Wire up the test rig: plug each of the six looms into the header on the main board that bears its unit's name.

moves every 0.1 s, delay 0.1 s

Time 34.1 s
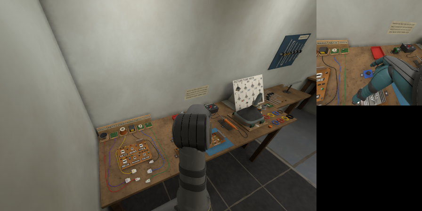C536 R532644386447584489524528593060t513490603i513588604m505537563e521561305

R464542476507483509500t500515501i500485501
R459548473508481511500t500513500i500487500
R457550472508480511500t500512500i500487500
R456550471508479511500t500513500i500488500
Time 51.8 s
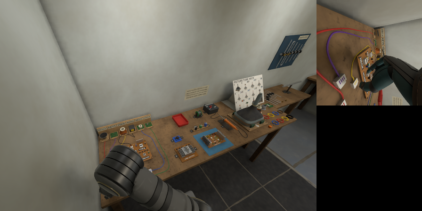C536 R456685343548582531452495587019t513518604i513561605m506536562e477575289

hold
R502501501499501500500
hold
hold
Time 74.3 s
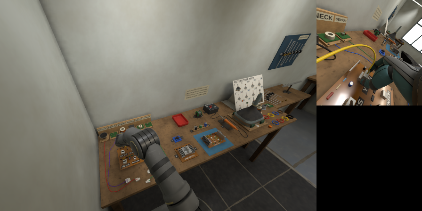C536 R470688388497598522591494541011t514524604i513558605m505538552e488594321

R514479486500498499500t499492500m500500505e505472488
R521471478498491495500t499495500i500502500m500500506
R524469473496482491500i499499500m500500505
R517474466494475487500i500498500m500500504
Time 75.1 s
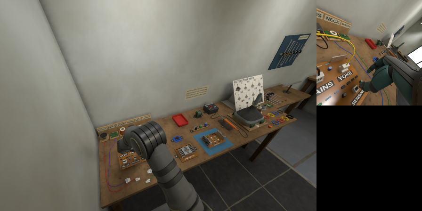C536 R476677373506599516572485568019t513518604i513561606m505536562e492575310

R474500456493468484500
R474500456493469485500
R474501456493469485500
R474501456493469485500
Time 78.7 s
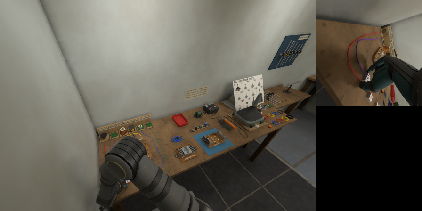C536 R453694331542588521456500590018t513518604i513561606m505536563e479579299

hold
hold
R502500503500500499500
R502500505501499498500
R502500506
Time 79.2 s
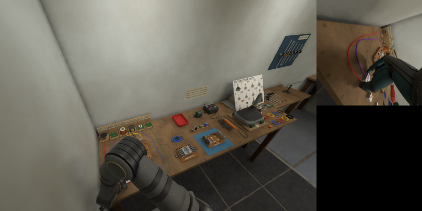C536 R453694331542588521456500590018t513518604i513561606m505536563e479579299

hold
hold
hold
hold
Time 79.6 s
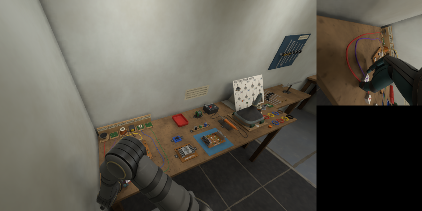C536 R454694332543588522455500589018t513518604i513561606m505536563e479579299

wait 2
Rt500505500i500495500
hold
Rt499505500i499494500
Rt499504500i500494500
Rt499504500i500496500
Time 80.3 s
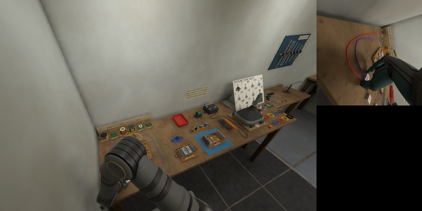C536 R454694332543588522455500589012t513522605i513556606m505536563e479579299

Rt500503499i501495499
Rt501510498i502489497m500500498
Rt501516495i502483494m500500497
R501495501500501501500t502517495i503483494
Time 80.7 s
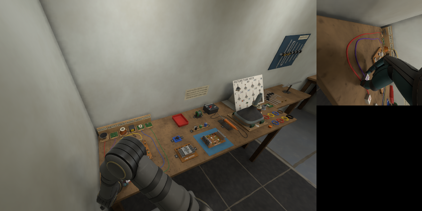C536 R454694332543588522455500589010t513523605i513554606m505536562e479579299

R501486500501502503500m500500497
R501476500503507508500m500500497
R501469499506513516500
R500465499508518523500m500500497
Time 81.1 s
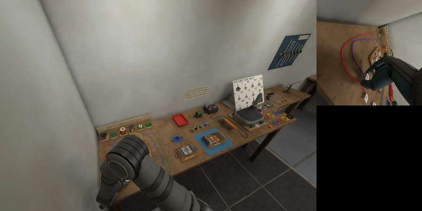C536 R454690332540589522458496591009t513524604i515554606m505537558e480577298

R498464498509521527500
R496465501510522528500
R494468506510522528500m500500498
R493473514511522528500
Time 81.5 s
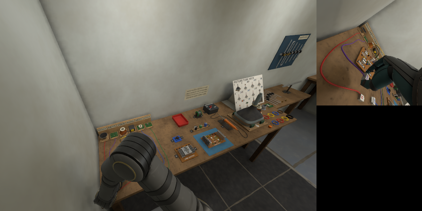C536 R452679332519595525483478596009t513524604i515554606m505537556e485570294

R492479521511522528500
R492485527511523528500m500501498
R492491531511523529500
R493495532511522529500
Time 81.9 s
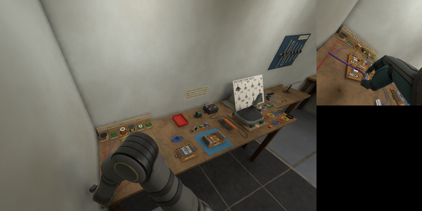C536 R449672339496594534515467593009t513524604i515554606m505537553e487568293

R493496533511522529500
R493497533511522529500
R493497533510522529500
R493498533510522529500
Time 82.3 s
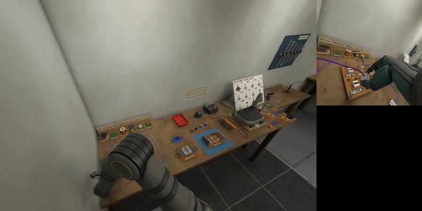C536 R446671349478585548548466581010t513524604i515554606m505538553e484572296

R493499533511522528500
R493502533511522528500
R494505533511522528500
R496510532511522529500
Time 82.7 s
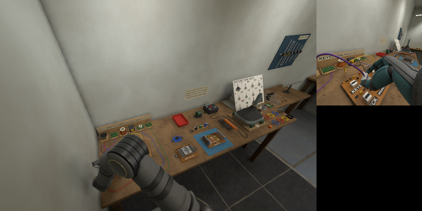C536 R443670360468570564575477563010t513524604i515554606m505538553e480578299

R499516529511522529500
R501524524509519525500
R502531518506513517500
R502530512e488530506
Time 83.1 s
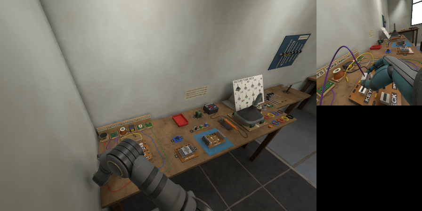C536 R442675369466551579591496542010t513524604i515554606m505538553e476588304

R501522507
R501511503
hold
hold
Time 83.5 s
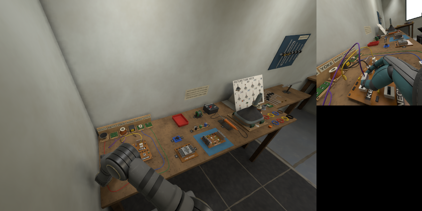C536 R442682372467548581592500538010t513524604i515554606m505538553e473596305

hold
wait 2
R498501505498503503500
R496503510496505505500
R495507513494506506500
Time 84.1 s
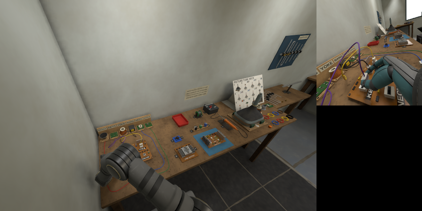C536 R442682372467549581593501537010t513524604i515554606m505538553e473596306

R496509512494505505500
R497509508496503504500
R499506504
R500504502
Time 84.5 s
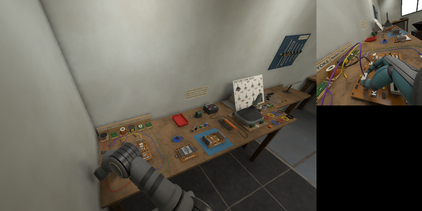C536 R440685376469551580594508532010t513524604i515554606m505538553e473598308

R501502501499500500500
R500501501493500497500
R500499501487500494500
R500498501481500492500
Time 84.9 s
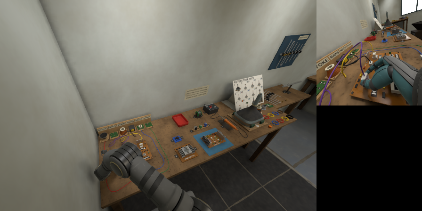C536 R440685376469554578595508531010t513524604i515553606m505538553e473599309

R500498501479500491500
R500498502477500491500
R500498502477500491500
R500498502477500491500
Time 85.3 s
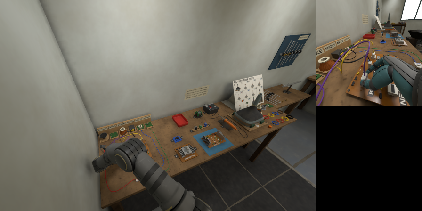C536 R440685376476573564595506529010t514523605i515553606m505538553e477597312

R500498502478500491500
R500498502478500491500
R499499503478500491500
R499499503478500491500
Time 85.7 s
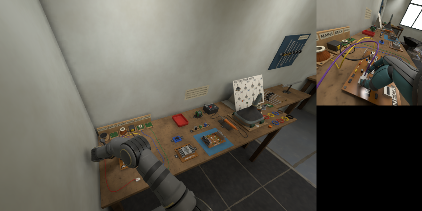C536 R440685376484588545596503528010t513524604i515553606m505538553e480598316

R499499503479500492500
R500501502484500494500
R501502501
hold
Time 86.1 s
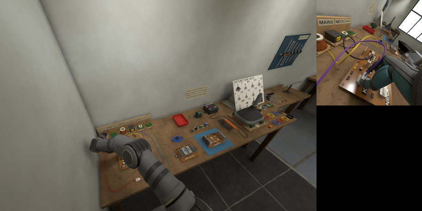C536 R440685376491596525596501527010t513524604i515553606m505538553e480605319

R501502500
hold
hold
R501503499505499502500t501520493i501480492
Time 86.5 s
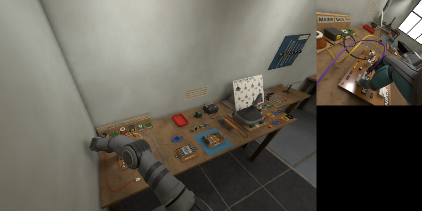C536 R440685376492597523596501528009t513524604i515553606m505538553e480606319

R501505498508498503500t503531486i504470484m500500501
R501506499503498501500t504538480i506464478
R500506502495499498500i508464478
R498505505487499495500
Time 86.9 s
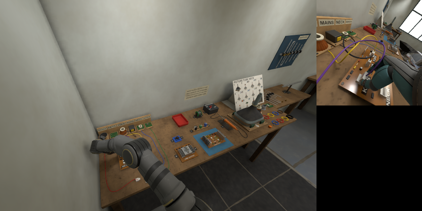C536 R440686376490596528596501529008t512524604i513553605m505538553e480604319

R498506506485500494500m500500499
R499507503493500497500
R501509499503500501500
R502510496512500505500
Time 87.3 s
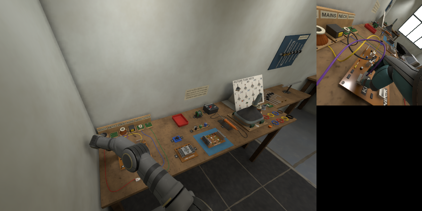C536 R440686377495599516596500529008t511525604i513553605m505538553e479612319

R502510495514500506500
R501510498507500503500
R499509502496500499500
R497508505488500495500
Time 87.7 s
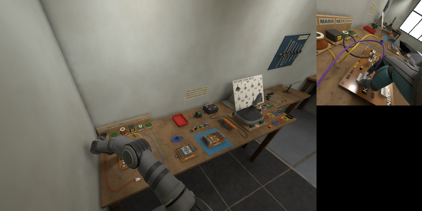C536 R440687376490596528596501529008t511525604i513553605m506538552e480605319

R497508507485500494500
R498508503493500497500
R501507499502499502500
R501507497507499503500
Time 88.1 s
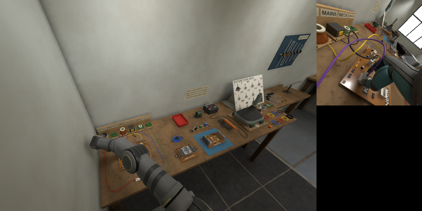C536 R440688377495599516596500529008t510525604i513553605m506538552e478613319

hold
R501507498502500501500
hold
hold
